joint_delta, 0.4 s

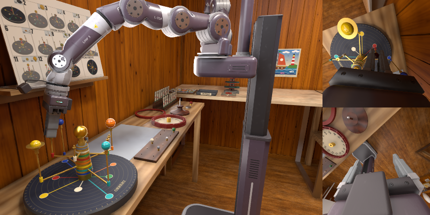R joints 66 13 32 118 0 16 -37, 177 -445 298, 0 0 -100, -47 -88 0, 94. L joints 42 85 -16 64 -5 34 -158, 495 598 195, 14 20 -97, 87 -50 2, 14. Torso joints 927. Base. Camera -37 1040 426, 33 -91 -24, -94 -34 0

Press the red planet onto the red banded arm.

R501501500500501499497500 L499502498493497511502486 B500500500
